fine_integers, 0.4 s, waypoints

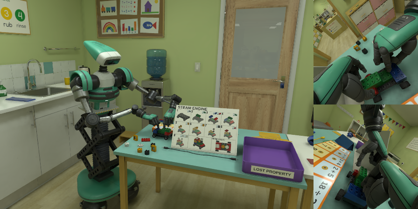R 504 148 75, 43 21 -88, 86 19 47, 0, tips 21 44 80, 17 46 124, 6 44 74, -10 40 66, -22 39 60. L 570 170 90, -8 -3 -100, -25 97 0, 32, tips 15 -14 125, 15 -79 125, 6 -43 75, -10 -41 66, -21 -39 59. Base. Camera 1620 -1143 655, -64 73 -23, 75 66 1
50410,14844,7457,17500,22469,6474,0,2080,4382,8029,1744,4635,12403,577,4404,7399,-1011,4045,6626,-2184,3861,5994,57036,16967,9000,3925,-30310,218,3211,1510,-1389,12465,1511,-7886,12515,636,-4313,7452,-961,-4054,6625,-2081,-3938,5940,0,0,0

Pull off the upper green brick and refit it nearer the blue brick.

50722,14889,6492,17505,22473,6481,0,2055,4443,8058,1710,4751,12482,575,4404,7390,-947,4068,6618,-2221,3853,6048,57133,16828,7001,3970,-30343,201,3211,1530,-1448,12468,1491,-7888,12516,636,-4317,7477,-968,-4060,6658,-2132,-3934,5914,20,75,-5
